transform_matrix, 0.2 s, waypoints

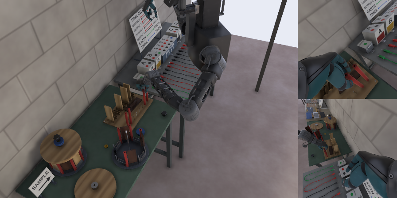R 252 -320 496, -38 28 -88, 92 6 -38, 13, tips 15 27 125, 15 66 126, 6 43 74, -10 40 66. L 433 19 150, 0 0 -100, -54 84 0, 26, tips 15 -26 124, 24 -67 125, 6 -67 125, -10 -40 66. Base. Camera 670 1364 1434, -14 -69 -71, -97 25 -6
right matrix: 0.057 0.922 -0.384 0.252 0.959 0.057 0.278 -0.320 0.278 -0.384 -0.881 0.496; gripper: 0.013; thumb: 0.015 0.027 0.125; index: 0.015 0.066 0.126; middle: 0.006 0.043 0.074; ring: -0.010 0.040 0.066
left matrix: -0.840 -0.543 0.001 0.433 -0.543 0.840 -0.001 0.019 0.000 -0.002 -1.000 0.150; gripper: 0.026; thumb: 0.015 -0.026 0.124; index: 0.024 -0.067 0.125; middle: 0.006 -0.067 0.125; ring: -0.010 -0.040 0.066
base: 0.000 0.000 0.000

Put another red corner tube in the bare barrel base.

right matrix: 0.058 0.922 -0.382 0.252 0.959 0.054 0.277 -0.320 0.276 -0.382 -0.882 0.496; gripper: 0.014; thumb: 0.015 0.026 0.124; index: 0.015 0.066 0.125; middle: 0.006 0.043 0.073; ring: -0.010 0.040 0.065
left matrix: -0.839 -0.543 0.000 0.432 -0.543 0.839 -0.001 0.019 0.000 -0.001 -1.000 0.150; gripper: 0.015; thumb: 0.015 -0.034 0.123; index: 0.023 -0.062 0.124; middle: 0.005 -0.062 0.123
